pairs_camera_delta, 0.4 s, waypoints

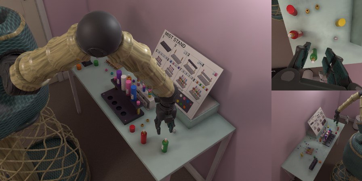R 133 173 1223, 0 71 70, 98 -13 13, 46. Base. Camera 1901, 0 -70 -71

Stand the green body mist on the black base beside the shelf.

position x=+4 y=+38 z=+6 rotation rx=+0.0 ry=-1.0 rz=-0.9 grip=-5 | base forward=+0 left=+0 turn_left=+0.0
